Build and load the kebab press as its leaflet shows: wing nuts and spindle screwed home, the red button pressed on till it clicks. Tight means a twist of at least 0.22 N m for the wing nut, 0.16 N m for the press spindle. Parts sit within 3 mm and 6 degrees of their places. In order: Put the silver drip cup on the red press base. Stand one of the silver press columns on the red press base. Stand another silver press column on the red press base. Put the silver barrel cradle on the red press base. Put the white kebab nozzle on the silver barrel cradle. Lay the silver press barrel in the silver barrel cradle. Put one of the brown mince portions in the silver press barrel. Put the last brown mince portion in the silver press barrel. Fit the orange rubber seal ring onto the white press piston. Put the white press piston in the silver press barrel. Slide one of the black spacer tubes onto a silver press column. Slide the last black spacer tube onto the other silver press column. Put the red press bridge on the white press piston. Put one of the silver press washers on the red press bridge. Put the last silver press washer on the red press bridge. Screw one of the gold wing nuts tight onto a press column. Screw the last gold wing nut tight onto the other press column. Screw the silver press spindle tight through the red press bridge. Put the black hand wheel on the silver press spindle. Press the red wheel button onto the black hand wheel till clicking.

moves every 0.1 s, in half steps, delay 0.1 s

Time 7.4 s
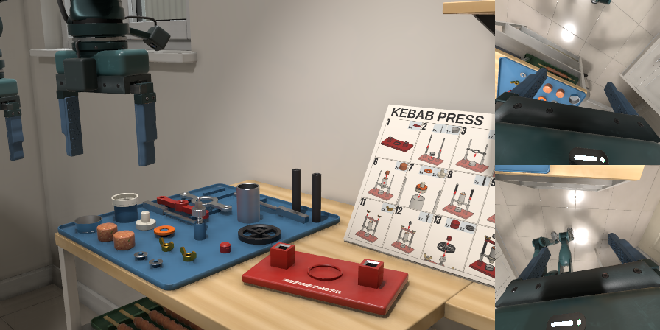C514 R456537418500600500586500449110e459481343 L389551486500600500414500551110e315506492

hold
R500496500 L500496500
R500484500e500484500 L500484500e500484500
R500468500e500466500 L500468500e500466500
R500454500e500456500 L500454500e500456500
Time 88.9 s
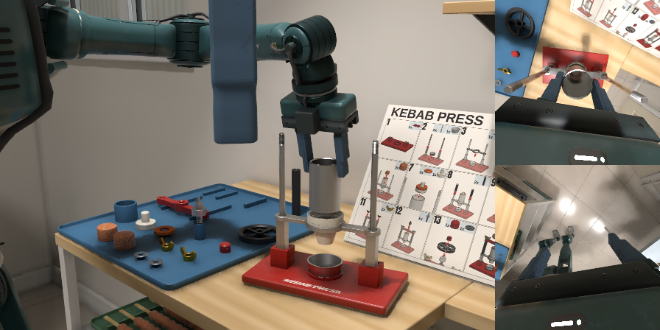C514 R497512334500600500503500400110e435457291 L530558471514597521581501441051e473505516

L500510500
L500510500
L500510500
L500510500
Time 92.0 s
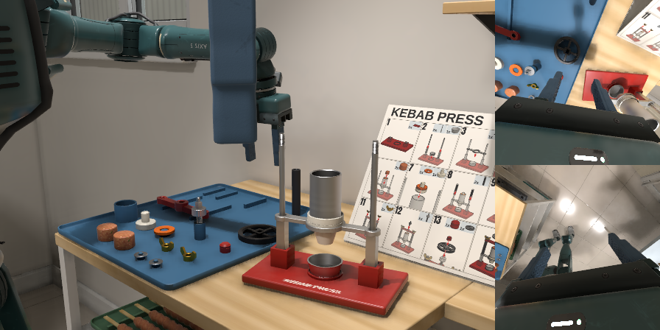C514 R497512334500600500503500400110e435457291 L504564513506599509579501438056e435502543

L394548543493502504500
L386544527495502506500
L382538512496502504500
L381534501496502504500e408466496
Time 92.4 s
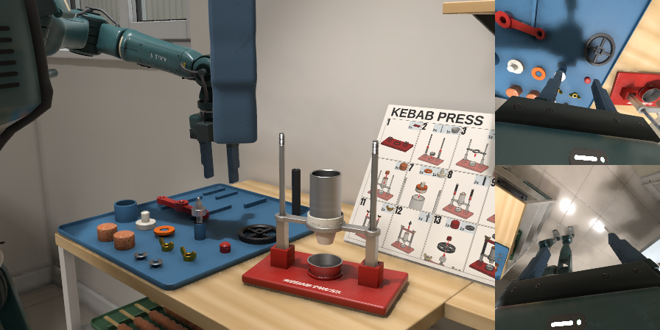C514 R497512334500600500503500400110e435457291 L478575523502600504577501437056e408496547

L380532494496500504500e409468489
L379530488494500503500
L386530484
L398534480497502503500
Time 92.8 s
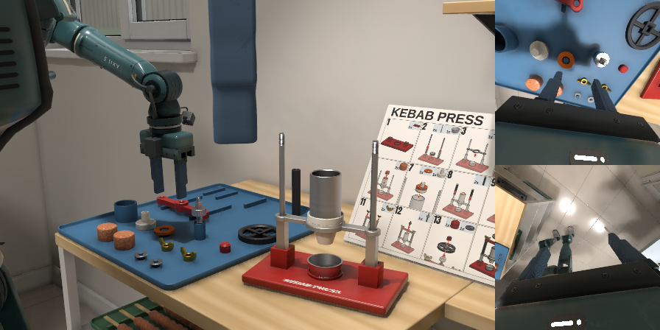C514 R497512334500600500503500400110e435457291 L454581521501600500577500436056e393490545

L423538474
L448540470
L471532473499500501500
L485524478
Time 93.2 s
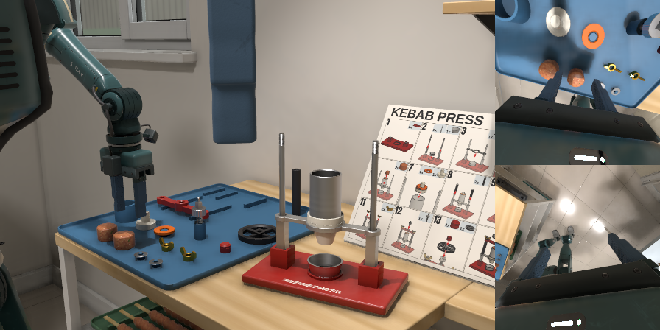C514 R497512333500600500503500400110e435457291 L437589516500600499576500436056e387485542

L492516485
L497510492
L498506496
L499504499
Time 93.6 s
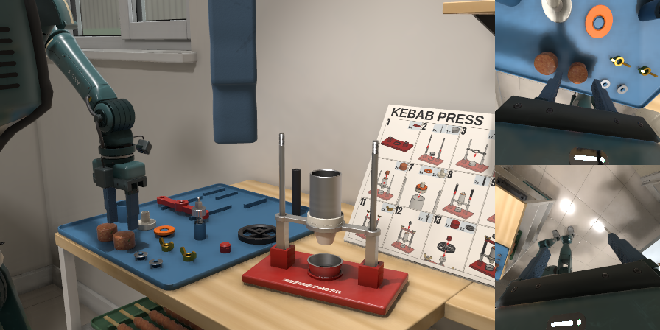C514 R497512334500600500503500400110e435457291 L434593512499600499577500436056e390487543

L499502499
hold
hold
hold
L501508501
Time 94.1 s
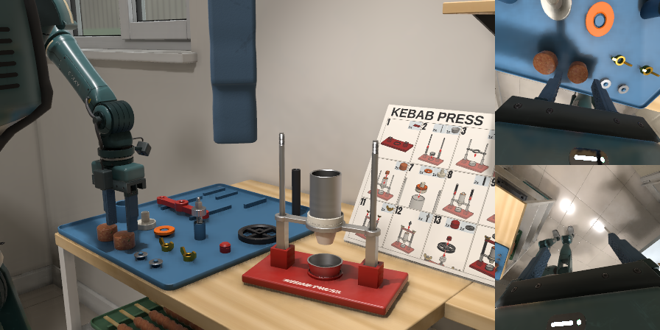C514 R497512334500600500503500400110e435457291 L434593512499600499577500436056e390487543

L501516501
L500522500
L500526500
L501520501
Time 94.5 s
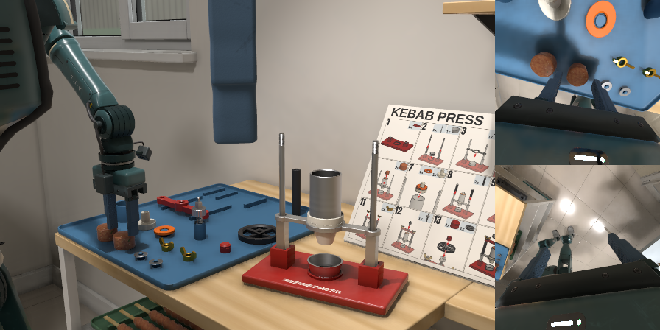C514 R497512334500600500503500400110e435457291 L434597512499600499577500436056e394489545

L500512500
L500506500
L500502500
hold
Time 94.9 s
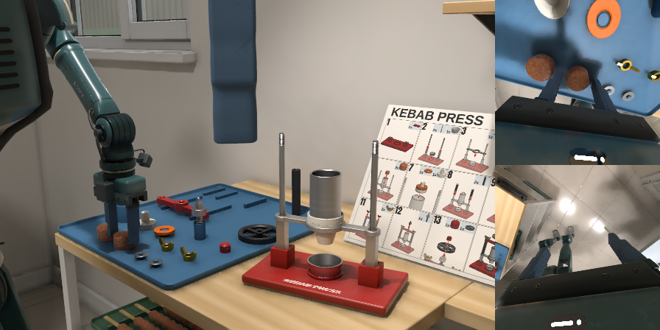C514 R497512334500600500503500400110e435457291 L434600512499600499577500436056e395490545

L500500500500500500481
hold
hold
hold
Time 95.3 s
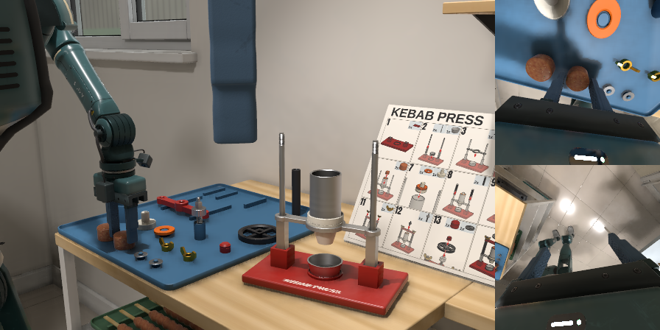C514 R497512334500600500503500400110e435457291 L434600512499600499577500436042e395490545

hold
hold
L500500500500500500495
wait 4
L500486500
L500468503
L506450517e457478484
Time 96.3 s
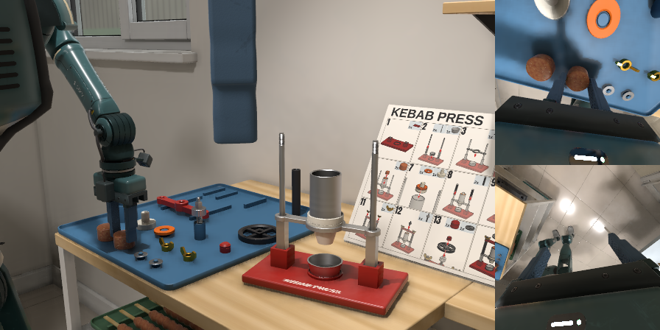C514 R497512334500600500503500400110e435457291 L434599512499600499576500436041e394490545

L515438531e450474480
L530424547e451474479
L541414558
L557416559
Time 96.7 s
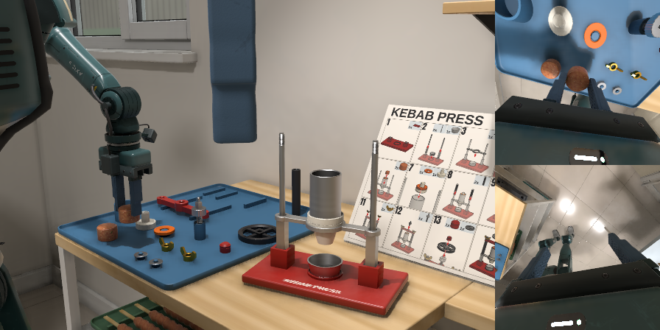C514 R497512334500600500503500400110e435457291 L438585519499600499577500436041e384484541

L575422554
L593436544501502501500
L606450534
L614466519500502500500
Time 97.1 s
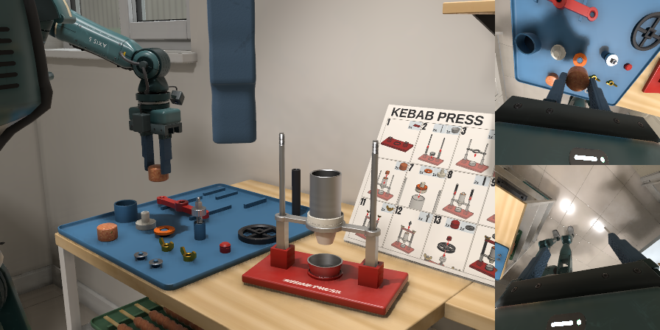C514 R497512333500600500503500400110e435457291 L454568530499600499576500435041e386485542

L620476506
L621480491501502499500
L618480477501504499500
L611480459501504499500
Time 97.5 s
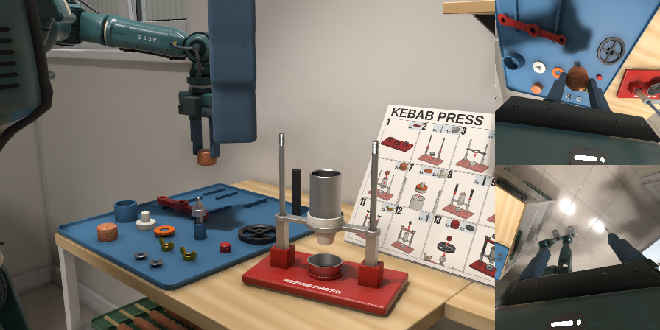C514 R497512334500600500503500400110e435457291 L483562531499600499575500433041e414497547

L603478443501504499500e609532487
L591476427501504499500
L582474413501504499500
L569476403500504500500
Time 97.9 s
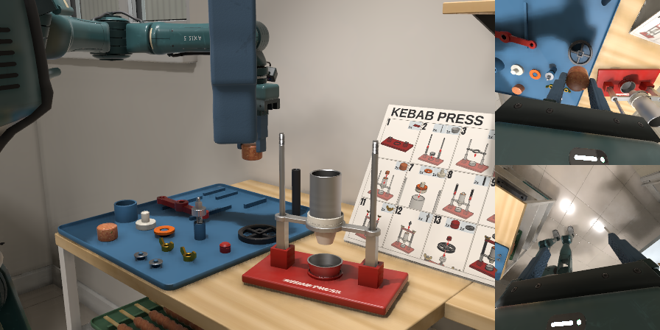C514 R497512334500600500503500400110e435457291 L502558520499600500573501431041e432502544

L562476399499506499500
L556476394
L552478392500504500500
L551478397501504499500
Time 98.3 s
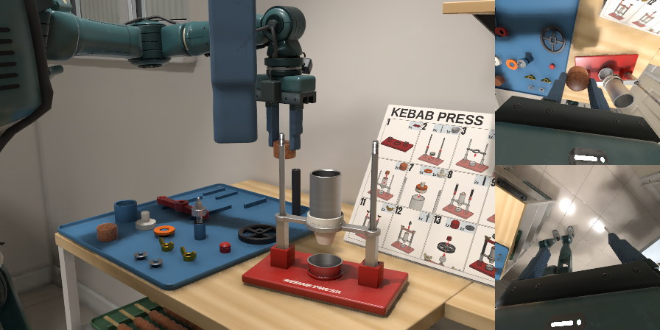C514 R497512334500600500503500400110e435457292 L516552498499600499570500429041e452505535

L548480402501504499500
L540482420500504500500
L531488438
L520498458499502499500
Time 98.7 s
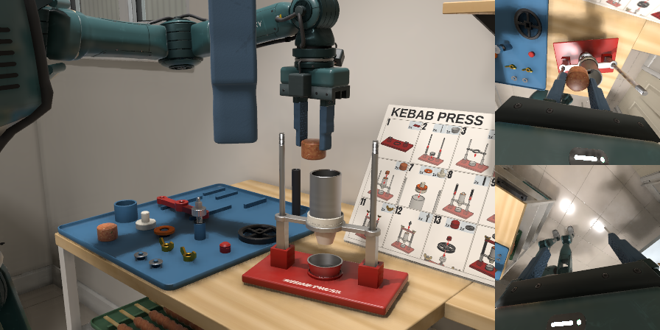C514 R497512333500600500503500400110e435457292 L527548477499600501568501427041e469505521

L513508474
L505512489
L501510496
L501506499
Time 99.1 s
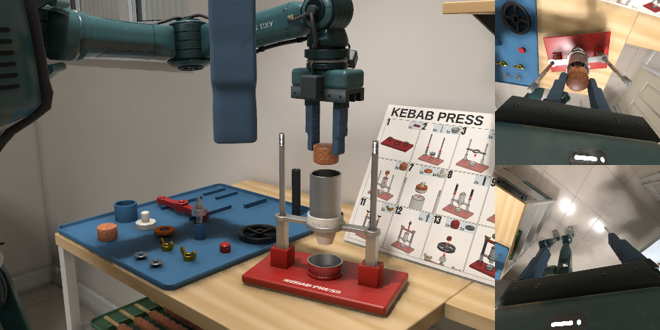C514 R497512334500600500503500400110e435457292 L530549471499600500567500426041e473506516

L500504500
L500504500
hold
hold
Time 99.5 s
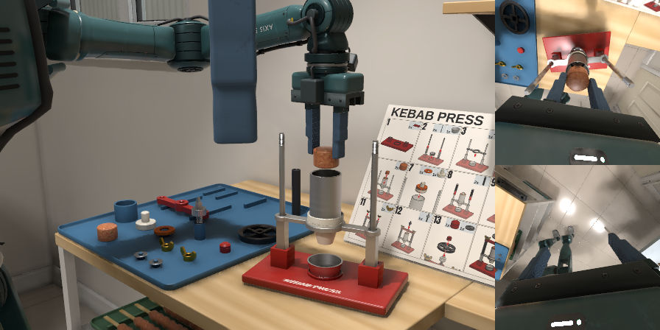C514 R497512333500600500503500400110e435457291 L530550471500600500567500426041e472506516

hold
L500502500
L500506500
L500510500
L499512499
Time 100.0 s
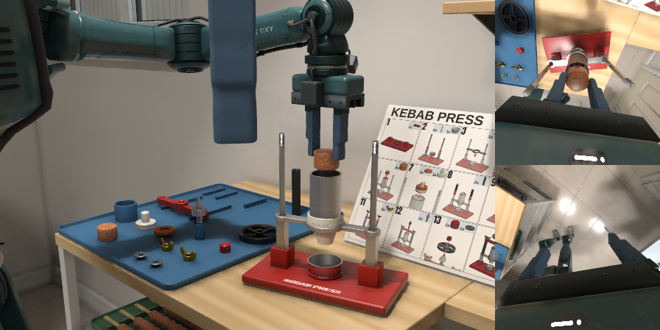C514 R497512334500600500503500400110e435457291 L530551471500600500567500426041e472506516

L499512499
L500512500
L500510500
L500510500
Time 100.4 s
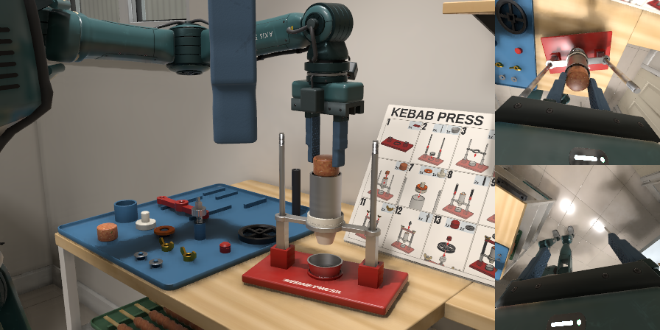C514 R497512334500600500503500400110e435457291 L530554470499600500567500426041e472508516

L500512500
L500512500
L500510500
L499506501
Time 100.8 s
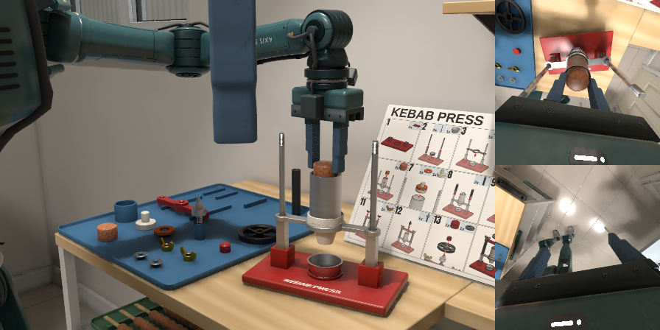C514 R497512334500600500503500400110e435457291 L530556470500600500567500426041e472509516

hold
L500500500
hold
L501500499501500501515
L500500500501500501511
